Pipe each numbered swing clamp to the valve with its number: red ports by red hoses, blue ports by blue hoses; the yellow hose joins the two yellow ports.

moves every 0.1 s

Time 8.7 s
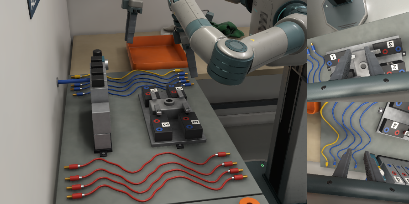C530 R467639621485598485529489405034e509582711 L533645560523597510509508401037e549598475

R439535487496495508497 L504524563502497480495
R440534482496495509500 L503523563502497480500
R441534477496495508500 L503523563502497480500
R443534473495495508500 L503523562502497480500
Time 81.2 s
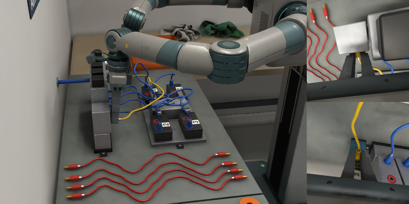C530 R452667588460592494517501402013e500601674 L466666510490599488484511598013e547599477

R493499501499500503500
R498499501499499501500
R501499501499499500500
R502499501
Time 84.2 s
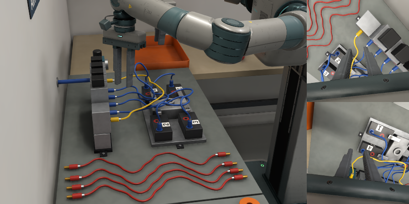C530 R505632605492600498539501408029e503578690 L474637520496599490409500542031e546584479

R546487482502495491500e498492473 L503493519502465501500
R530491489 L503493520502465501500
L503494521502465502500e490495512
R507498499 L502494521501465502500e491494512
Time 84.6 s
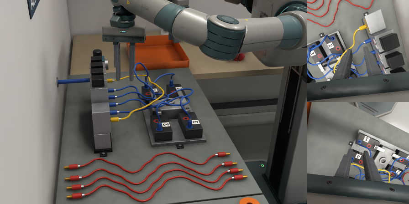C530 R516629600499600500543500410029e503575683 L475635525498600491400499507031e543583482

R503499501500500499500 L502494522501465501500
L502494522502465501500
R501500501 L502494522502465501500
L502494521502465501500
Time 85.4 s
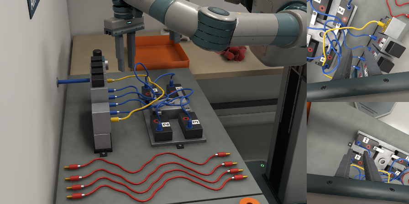C530 R517629600500600500543500410029e503575682 L475632540501600495431497428031e538580489

L502494522502465502500
L501494522502465501500
L501495522502465501500
L501495522502465501500
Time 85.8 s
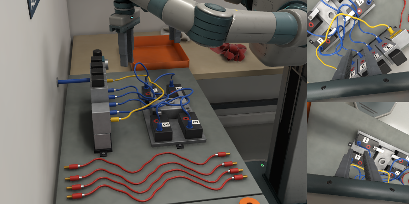C530 R517629600500600500543500410029e503575682 L475630547501600497466498406031e536578493

L501495521502465501500e494494511
L501495519502469501500
L501496515501476501500
L502497510501484501500
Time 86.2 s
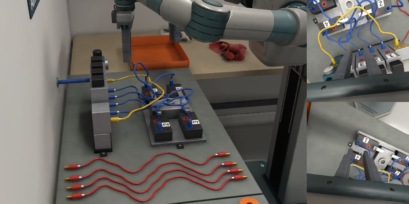C530 R517629600500600500543500410029e503575682 L475629553500600499499499400031e535576496

hold
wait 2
L501499501
hold
hold
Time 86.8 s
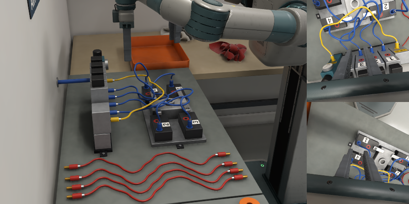C530 R517629600500600500543500410029e503575682 L475629555500600500510500400031e535576496

B499505499
B498513498
B497524497
B497534496
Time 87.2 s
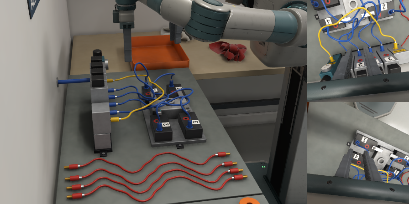C530 R518629597500600499542499409029e505575678 L475629552500600500509500400031e535576492

B496543494
B495551493
B494557492
B493562491
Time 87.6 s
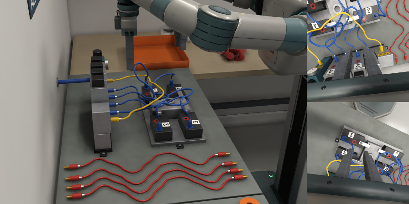C530 R522629578500600500540500409029e510575661 L479629534500600500507500400031e538576473

B492566490
B492570490
B493571490
B493571491
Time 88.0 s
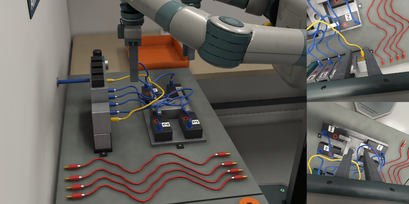C530 R528629553500600500538500407029e519575636 L484629510500600500504500400031e540576448

B493569491
B493567491
B493562491
B493556492
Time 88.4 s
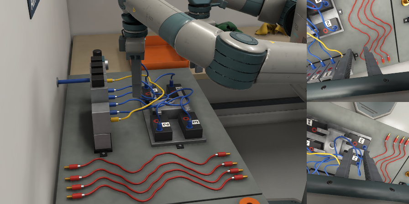C530 R533629528500600500535500406029e525575612 L487629486500600500501500400031e542576423

B494549493
B496541494
B497532495
B498523497
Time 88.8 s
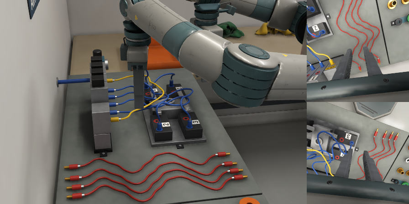C530 R536629513500600500534500406029e530575597 L489629472500600500500500400031e543576408

B498513499
hold
hold
hold
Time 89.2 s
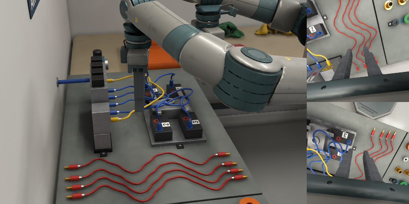C530 R536629510500600500533500406029e530575594 L490629469500600500499500400031e543576405

hold
hold
R501499499
hold
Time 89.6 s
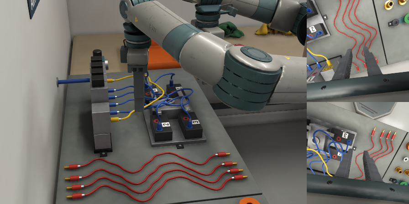C530 R536629510500600500533500406029e530575593 L489629469500600500499500400031e543576405

hold
hold
L495501506500499501500
L488504511500499503496
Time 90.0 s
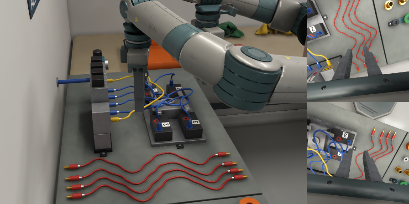C530 R536629510500600500533500406029e530575593 L489629469500600500500500400031e543576405

L475509522499497506500
L465513531499496508496
L460517540498495510500
L462519546499494512500
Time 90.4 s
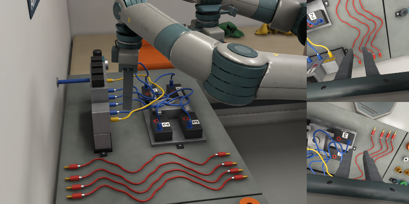C530 R536629510500600500533500406029e530575593 L479633478492600499504499400025e538578415

L473520552499494514500e485506542
L486520556499493514500
L503520557499494514500
L515520556500494513500
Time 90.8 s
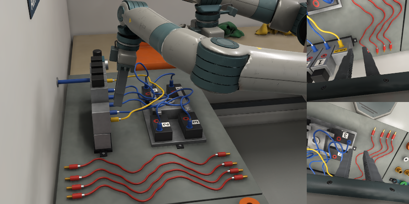C530 R536629510500600500533500406029e530575593 L471639494480598496511498401025e534580428

L519524550500495511500
L517527541500496509500
L510531527
L504532514500499503500e496517511
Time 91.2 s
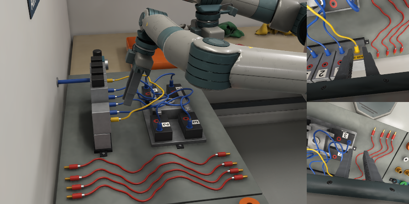C530 R536629510500600500533500406029e530575593 L476648510468594494516499401025e531583437

L500528504
L498519500
L500511499
L500504500
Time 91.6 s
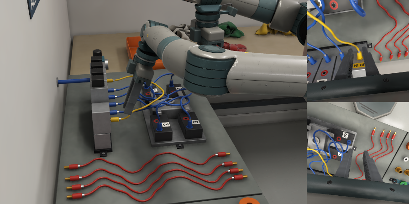C530 R536629510500600500533500406029e530575593 L476657512466594494517500401025e531588438

L501500500
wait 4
L501499499
L501499498
hold
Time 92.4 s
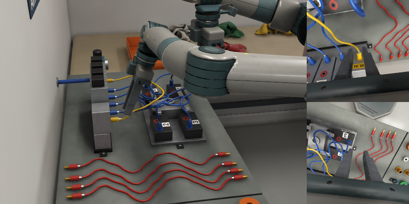C530 R536629510500600500533500406029e530575593 L476658512466594494517500401025e531588437

hold
hold
L500502499
L498507499
L495514499
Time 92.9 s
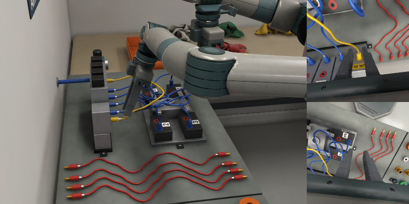C530 R536629510500600500533500406029e530575593 L476659512466594494517500401025e531588437

L494519499501500500500
L494519499
L496515499
L497508499
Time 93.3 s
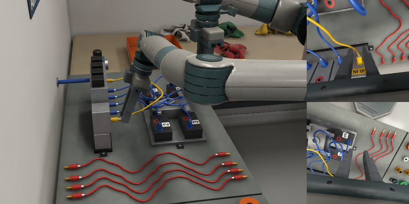C530 R536629510500600500533500406029e530575593 L473665511467594495517500401025e530593437

hold
hold
hold
L501500499500500500475
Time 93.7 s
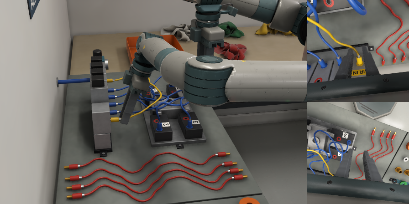C530 R536629510500600500533500406029e530575593 L473666511467594495517501401025e530593437

L501500499
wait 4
L499500499
L497500499499500502500
L493500498499500503500
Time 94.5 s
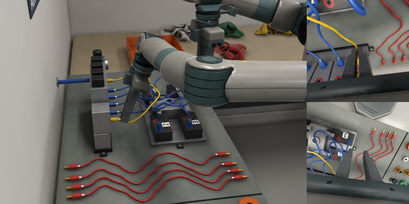C530 R536629510500600500533500406029e530575593 L473666511467594495517501401006e530594437

L489500497499500505500
L485500497499500506500
L482500496
L480500496499500506500e500499502
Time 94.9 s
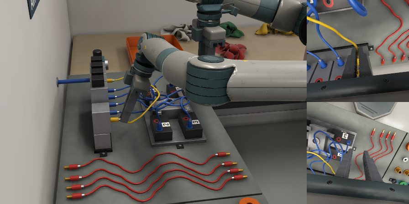C530 R537628510500600500533500406029e531575593 L473666511465594494517500401006e530594438

L479500495500500507500e500497500
L479500495e500499499
L480500495
L485500496500500504500
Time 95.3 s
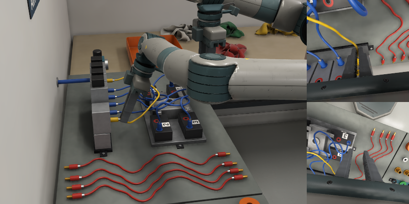C530 R537628510500600500533500406029e531575593 L473666511465593494517500401006e530593439

L491500497500500502500
L496499498501500500500
L499499499501500500500
L499500499
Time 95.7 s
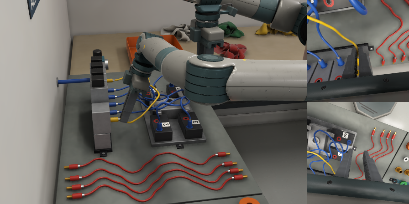C530 R536629510500600500533500406029e530575593 L473666511467594494517500401006e530593438

L499500499500500501500
hold
hold
hold
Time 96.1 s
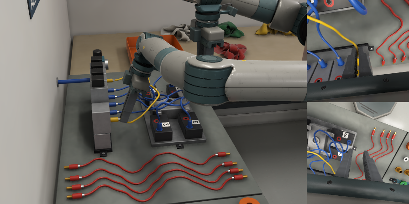C530 R536629510500600500533500406029e530575593 L473666511467594495517500401006e530593438

hold
L496500498500500502500
L493500498500500503500
L487499497499500505500
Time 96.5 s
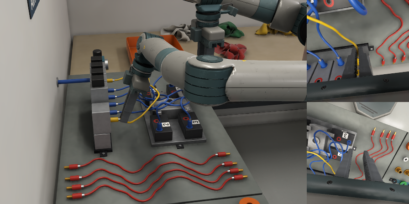C530 R536629510500600500533500406029e530575593 L473666511466594495517501401006e530593438

L481498496499500507500
L478497495499500508500
L476496495499500508500
L477498493
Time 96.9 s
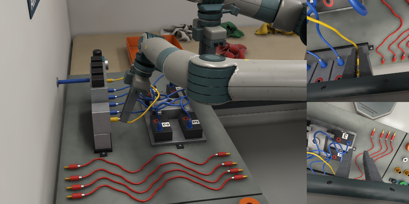C530 R537628510500600500533500406029e531575593 L473665511465593494517500401006e530594439

L477499492
L477502492
L477504493
L476504495
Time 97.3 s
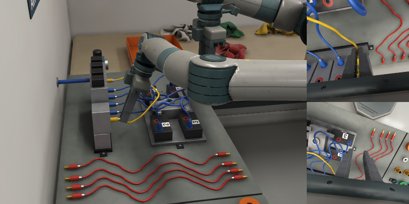C530 R537628510500600500533500406029e530575593 L473666511464593494516500401006e530594438

L476504497
L476502498
L476501498e500497502
L476501496
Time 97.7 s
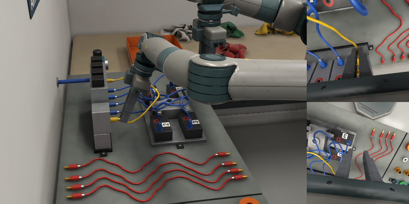C530 R537628510500600500533500406029e530575593 L473666511465593493517499402006e530594440

L477501495
L484501496501500504500
L491500497501500502500
L495500498501500500500
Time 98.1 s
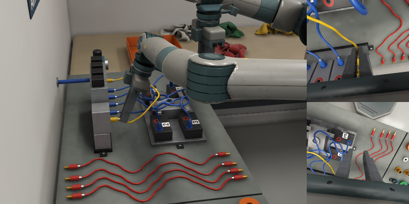C530 R536629510500600500533500406029e530575593 L473666511466594494517500401006e530593439

L499500499501500500500
L499500499
L499500499
hold
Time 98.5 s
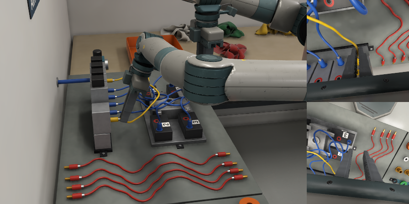C530 R536629510500600500533500406029e530575593 L473666511467594494517500402006e530593438

hold
hold
hold
L496500499500500502500
L493500498500500503500
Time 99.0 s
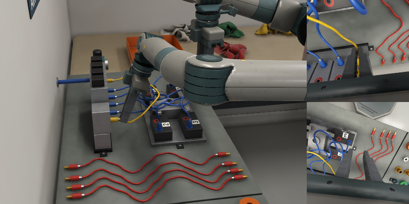C530 R536629510500600500533500406029e530575593 L473666511466594494517500401006e530593438

L487499497499500505500
L481498496499500507500
L478497495499500507500
L476497495499500508500
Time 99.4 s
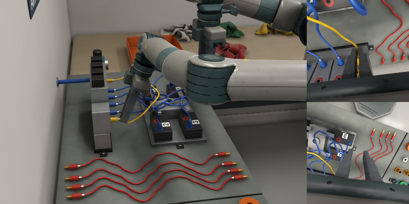C530 R537628510500600500533500406029e531575593 L473666511465593494517500401006e530594439

L476498493
L477499492
L477502492
L477504493
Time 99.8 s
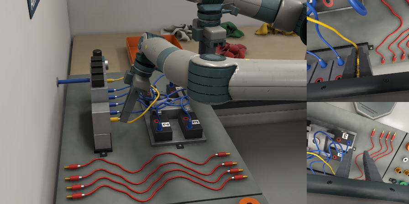C530 R537628510500600500533500406029e531575593 L473665511465593494517500401006e530594439

L476504495
L476504497
L475502498
L475501498
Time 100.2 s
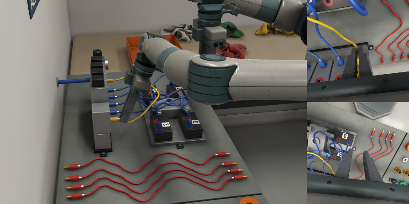C530 R537628510500600500533500406029e530575593 L473666511464593493517499402006e530594439

L475501496
L477501495
L483501495501501504500
L491500497501500502500e501496495
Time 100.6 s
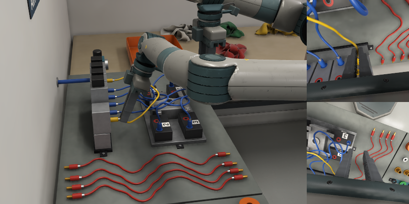C530 R537628510500600500533500406029e530575593 L473666511465593493517499401006e530594439

L496500498501500500500
L499500499501500500500
L499500499
L499500499
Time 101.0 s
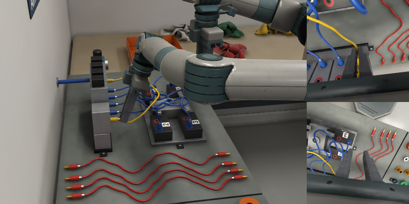C530 R536629510500600500533500406029e530575593 L473666511467594494517500402006e530593438

hold
hold
hold
hold
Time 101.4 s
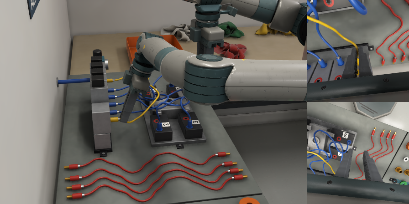C530 R536629510500600500533500406029e530575593 L473666511466594495517500401006e530593438

L497500499
L493500498500500503500
L487499497499500505500
L481498496499500507500
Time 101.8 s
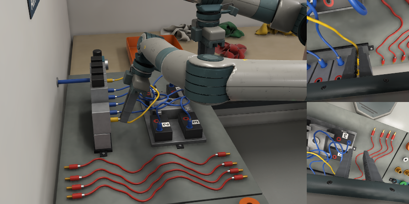C530 R537629510500600500533500406029e531575593 L473666511465594494517500401006e530593438

L478497495499500507500
L476497495499500508500
L477498493
L477499492
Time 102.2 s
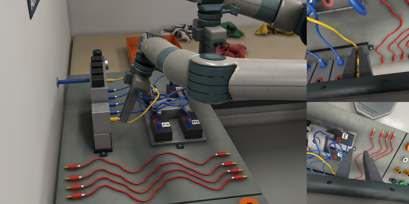C530 R537628510500600500533500406029e531575593 L473665511465593494517499401006e530593439

L477502492
L477504493
L476504495
L476504497
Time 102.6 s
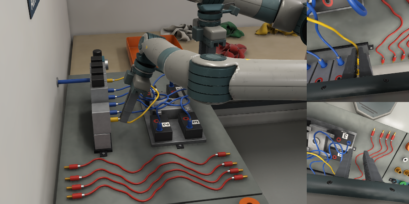C530 R537628510500600500533500406029e530575593 L473666511464593494517500401006e530594438

L475502498
L475501498
L475501496
L477501495
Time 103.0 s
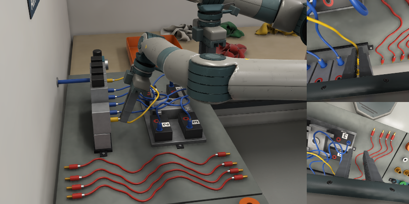C530 R537628510500600500533500406029e530575593 L473666511465593493517499402006e530594440

L484501496501500504500
L491500497501500502500
L496500498501500500500
L499500499501500500500
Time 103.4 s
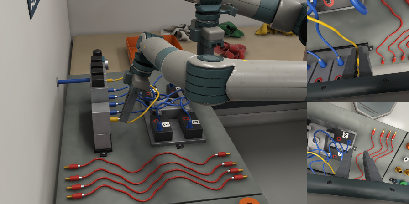C530 R536629510500600500533500406029e530575593 L473666511466594494517500402006e530594439

L500500499501500500500
hold
hold
hold
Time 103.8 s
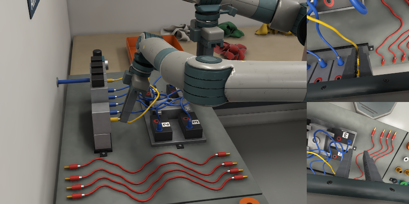C530 R536629510500600500533500406029e530575593 L473666511466594494517500402006e530594438

hold
hold
L497500499500500502500e500498501
L493500498499500503500
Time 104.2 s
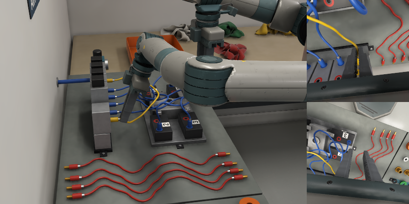C530 R536629510500600500533500406029e530575593 L473666511466594495517501402006e530593438

L487499497499500505500
L481498496499500507500
L478497495499500507500
L477497495499500508500
